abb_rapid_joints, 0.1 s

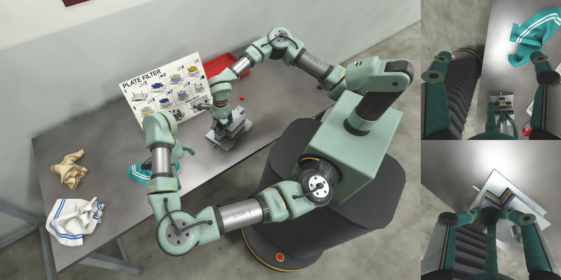R joints 107 3 -107 87 -97 90 -41, 471 59 126, -1 0 -100, 7 -100 0, 24, tips 0 -26 146, 17 10 145, -11 8 146. L joints 108 62 -92 105 -123 127 21, 447 362 210, 0 0 -100, 93 38 0, 142, tips 0 82 147, 71 -41 147, -71 -41 147. Torso joints 351. Base. Camera 83 548 913, 39 -41 -82, -77 -63 -5
T_ROB_R: MoveAbsJ [107.4,2.6,-107.3,87.4,-97.4,89.5,-40.5], vmax, fine, tool0;
T_ROB_R: g_MoveTo 23.7;
T_ROB_R: Set_thumb [0.0,-25.9,146.0];
T_ROB_R: Set_index [16.5,10.4,145.3];
T_ROB_R: Set_middle [-11.5,8.2,145.7];
T_ROB_L: MoveAbsJ [108.2,62.3,-91.5,105.0,-123.2,127.0,20.9], vmax, fine, tool0;
T_ROB_L: g_MoveTo 142.1;
T_ROB_L: Set_thumb [0.0,82.0,146.6];
T_ROB_L: Set_index [71.1,-41.1,146.5];
T_ROB_L: Set_middle [-71.1,-41.0,146.5];
Set_torso [351.2];
Set_base [0.0,0.0,0.0];

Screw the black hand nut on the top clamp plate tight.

T_ROB_R: MoveAbsJ [107.5,2.4,-107.3,87.0,-98.0,90.0,-33.1], vmax, fine, tool0;
T_ROB_R: g_MoveTo 9.1;
T_ROB_R: Set_thumb [0.0,5.1,129.1];
T_ROB_R: Set_index [-16.6,-10.8,118.4];
T_ROB_R: Set_middle [20.9,-13.4,116.2];
T_ROB_L: MoveAbsJ [108.1,62.2,-91.5,104.9,-123.2,127.0,20.9], vmax, fine, tool0;
Set_base [0.2,0.1,0.0];
